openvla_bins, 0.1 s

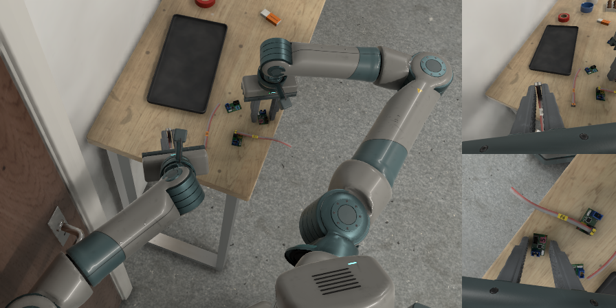R 84 -101 1509, -6 44 90, -98 12 -13, 38. L -138 -39 1291, -18 -41 89, 98 -13 14, 11. Camera 1313, 7 -44 -89

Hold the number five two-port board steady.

128 128 128 128 128 128 75 128 128 128 128 128 128 0
